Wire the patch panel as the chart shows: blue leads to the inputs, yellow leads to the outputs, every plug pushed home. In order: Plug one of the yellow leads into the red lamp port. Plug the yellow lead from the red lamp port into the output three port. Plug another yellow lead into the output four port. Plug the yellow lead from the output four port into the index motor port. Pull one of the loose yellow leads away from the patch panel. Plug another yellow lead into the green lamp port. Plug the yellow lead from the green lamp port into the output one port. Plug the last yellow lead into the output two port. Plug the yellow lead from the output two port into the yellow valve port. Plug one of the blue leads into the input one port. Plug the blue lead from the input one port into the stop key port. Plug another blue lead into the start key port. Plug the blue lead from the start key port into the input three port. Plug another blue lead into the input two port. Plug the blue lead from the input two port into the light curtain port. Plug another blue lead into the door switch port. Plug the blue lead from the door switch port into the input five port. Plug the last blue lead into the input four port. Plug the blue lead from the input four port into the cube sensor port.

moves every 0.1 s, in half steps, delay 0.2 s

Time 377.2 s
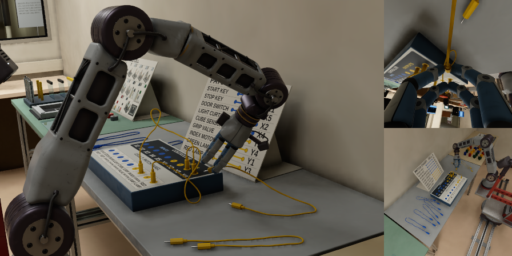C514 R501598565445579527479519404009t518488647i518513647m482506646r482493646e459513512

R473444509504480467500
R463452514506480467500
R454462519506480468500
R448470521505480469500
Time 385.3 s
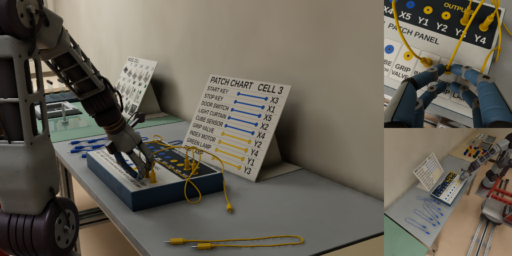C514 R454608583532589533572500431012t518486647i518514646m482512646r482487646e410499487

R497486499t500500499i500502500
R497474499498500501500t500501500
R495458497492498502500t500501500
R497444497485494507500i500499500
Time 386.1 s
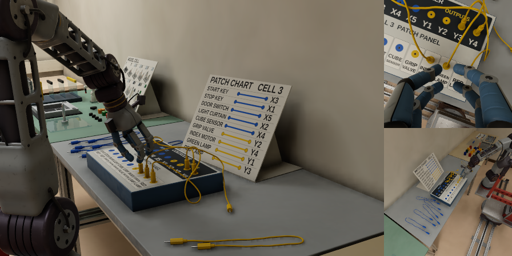C514 R454592580524595520576495435018t518483647i518517646m482517647r482483646e409499484

R569466467464486518500
R575480465463488516500
R577492466463488516500
R579498466463488516500
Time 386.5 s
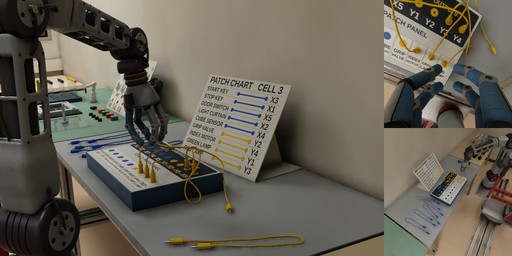C514 R464584574512599501582491444018t518483647i518517646m482517647r482483646e412499491

R580502468463486516500
R580504468465486516500
R579504470465486516500
R579504470463488516500
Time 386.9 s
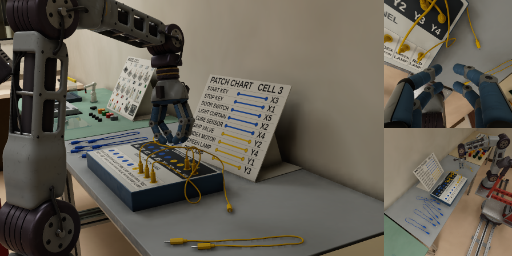C514 R479583567501597476589488455018t518483647i518517646m482517647r482483646e423501506

R577506471463488514500
R577510471463486514500
R571522473465486516500
R566538476465486516500
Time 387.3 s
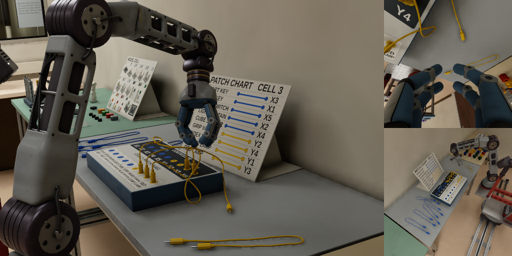C514 R495584560494588453593489466018t518483647i518517646m482517647r482483646e437506519

R551554483465486516500
R539568489463486516500
R526578496463486516500
R515580501467486515500
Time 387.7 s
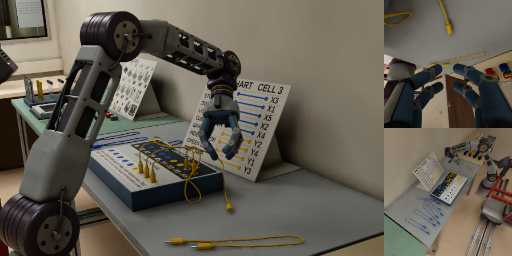C514 R508592555490573432597493478018t518483647i518517646m482517647r482483646e451516531

R508570504476490510500
R503556501487496504500
R500532500
hold
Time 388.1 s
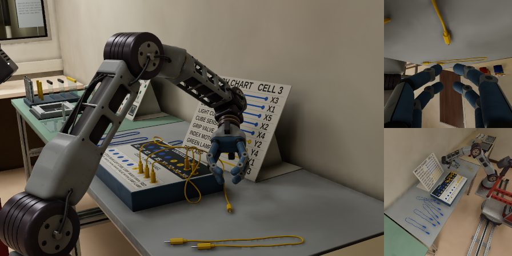C514 R511607555490556418599499487018t518483647i518517646m482517647r482483646e460528543

hold
R500500500
R500502500
R500508500
R499516498
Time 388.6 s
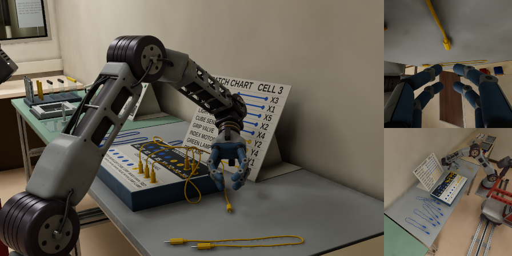C514 R511610555490555417599499487018t518483647i518517646m482517647r482483646e462530545

R501526497
R501532497
R499534498
R499534498
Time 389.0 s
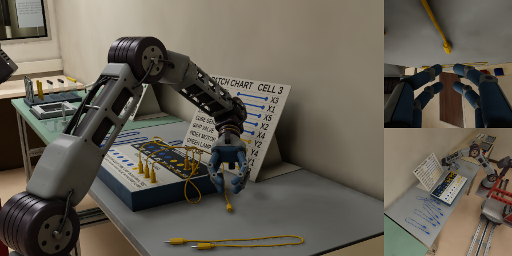C514 R511613554490555417599499487018t518483647i518517646m482517647r482483646e463531546

R500530500
R500524500
R500518500
R500512500
